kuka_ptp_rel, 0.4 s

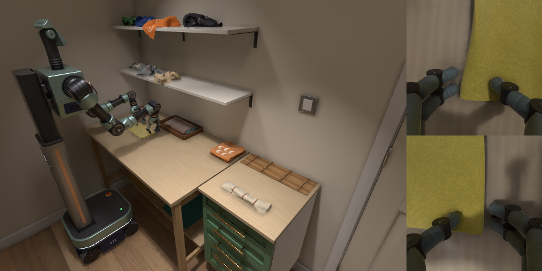R joints 22 -8 83 8 -105 5, 528 -124 22, -1 26 -96, 100 0 -1, 35, tips 0 -27 146, 12 26 147, -12 26 147. L joints 23 -9 80 11 -102 6, 539 98 22, 0 -32 -95, -100 0 0, 40, tips 0 29 146, 12 -28 147, -12 -28 147. Torso joints 712. Base. Camera -260 -1520 816, 60 64 -48, 72 -70 -3

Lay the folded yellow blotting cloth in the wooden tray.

R: PTP_REL {A1 -0.23, A2 0.00, A3 0.25, A4 0.00, A5 -0.04, A6 -0.03}
R: GRIP(28.5)
R: SET_thumb({thumb_x 0.0, thumb_y 3.7, thumb_z -0.5})
R: SET_index({index_x 0.0, index_y -3.6, index_z 0.0})
R: SET_middle({middle_x 0.0, middle_y -4.2, middle_z -1.2})
L: PTP_REL {A1 0.54, A2 0.10, A3 -0.75, A4 0.16, A5 0.02, A6 0.11}
L: GRIP(32.5)
L: SET_thumb({thumb_x 0.0, thumb_y -4.7, thumb_z -1.2})
L: SET_index({index_x 0.0, index_y 3.7, index_z -1.1})
L: SET_middle({middle_x 0.0, middle_y 2.4, middle_z 0.1})
